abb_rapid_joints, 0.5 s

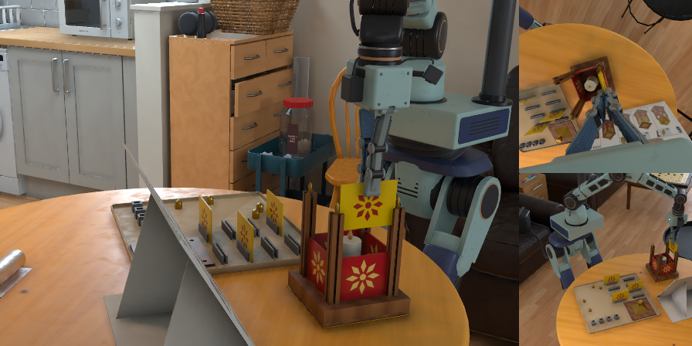R joints -22 47 16 70 -13 66 -120, 553 316 225, 0 0 -100, 37 93 0, 2. Torso joints 382. Base. Camera 1332 952 535, -63 -72 -29, -76 65 2
MoveAbsJ [-22.3,46.6,15.6,69.7,-12.5,65.6,-119.6], vmax, fine, tool0;
g_MoveTo 1.8;
Set_torso [382.2];
Set_base [0.0,0.0,0.0];

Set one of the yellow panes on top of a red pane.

MoveAbsJ [-22.3,49.4,15.2,72.3,-13.5,59.7,-118.8], vmax, fine, tool0;
g_MoveTo 0.0;
Set_base [-0.1,-0.1,0.0];
